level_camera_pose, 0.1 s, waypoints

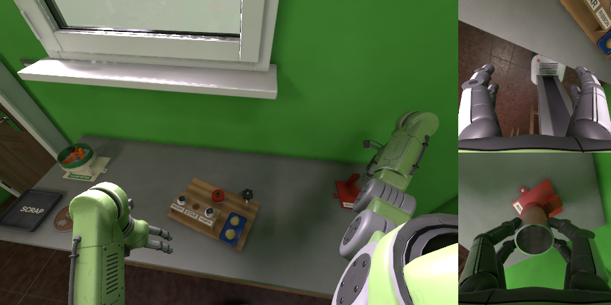R 560 630 466, 0 100 0, 62 0 78, 39, tips 19 -27 146, 18 28 146, -18 29 146, -18 -29 146. L -247 601 183, 0 100 0, 98 0 22, 126, tips 18 74 147, 18 -74 147, -18 -74 147, -18 74 147. Base. Camera 804, 0 73 68, 100 0 0
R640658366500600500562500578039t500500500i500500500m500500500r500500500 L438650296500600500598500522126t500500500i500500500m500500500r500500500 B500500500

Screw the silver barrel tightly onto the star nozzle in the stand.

R640657366500600500563500577042t500498500i500502500m500501500r500499500 B499500500
